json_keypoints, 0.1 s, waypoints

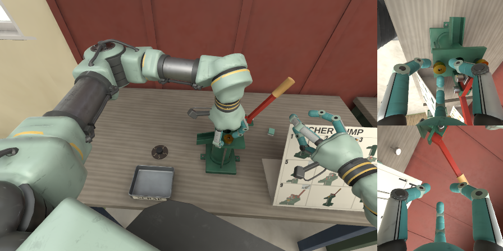R 532 -90 315, 77 63 -12, 9 7 99, 46, tips 0 -31 147, 27 15 146, -27 16 146. L 471 90 227, 17 -5 -98, 60 80 6, 41, tips 0 28 146, 24 -15 146, -25 -14 146. Base. Head 26 48. Camera 98 33 675, 60 29 -75, 44 -90 0
{"right": {"points": [439.4, -165.8, 328.7, 528.6, -92.8, 281.8, 534.6, -87.9, 347.4], "thumb": [0.0, -31.0, 146.9], "index": [27.0, 15.3, 146.2], "middle": [-26.8, 15.5, 146.4]}, "left": {"points": [450.2, 96.6, 344.8, 489.5, 114.5, 228.8, 452.8, 65.6, 224.9], "thumb": [0.0, 28.4, 146.2], "index": [24.3, -15.2, 145.9], "middle": [-25.3, -13.8, 146.2]}, "base": [0.0, 0.0, 0.000], "head": [0.454, 0.837]}

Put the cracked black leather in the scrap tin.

{"right": {"points": [439.1, -164.7, 328.4, 528.9, -92.4, 281.5, 534.9, -87.5, 347.5], "thumb": [0.0, -31.0, 147.0], "index": [28.0, 15.9, 146.1], "middle": [-26.9, 15.5, 146.6]}, "left": {"points": [426.1, 144.4, 341.7, 465.0, 161.9, 225.5, 428.1, 113.5, 221.9], "thumb": [0.0, 28.6, 146.2], "index": [25.1, -14.3, 146.9], "middle": [-25.4, -14.0, 146.1]}, "base": [-0.2, 0.2, 0.000], "head": [0.460, 0.836]}
